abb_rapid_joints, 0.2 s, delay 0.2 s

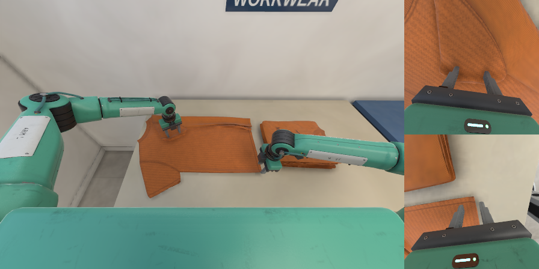R joints 70 66 -99 129 -114 75 -23, 394 -287 50, -1 0 -100, -100 0 1, 37. L joints 82 32 -108 87 84 -67 86, 620 169 25, 0 0 -100, 48 -88 0, 60. Torso joints 675. Base. Head 0 53. Camera 130 -1 657, 60 0 -80, 0 -100 0
T_ROB_R: MoveAbsJ [69.8,65.6,-99.4,129.0,-114.3,74.7,-22.6], vmax, fine, tool0;
T_ROB_R: g_MoveTo 37.2;
T_ROB_L: MoveAbsJ [82.0,31.8,-108.3,86.6,84.1,-67.3,85.9], vmax, fine, tool0;
T_ROB_L: g_MoveTo 60.2;
Set_torso [674.6];
Set_base [0.0,0.0,0.0];
Set_head [0.0,52.7];

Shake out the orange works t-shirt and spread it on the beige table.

T_ROB_L: MoveAbsJ [81.5,31.8,-108.6,89.0,82.5,-66.9,88.7], vmax, fine, tool0;
Set_head [0.0,52.6];
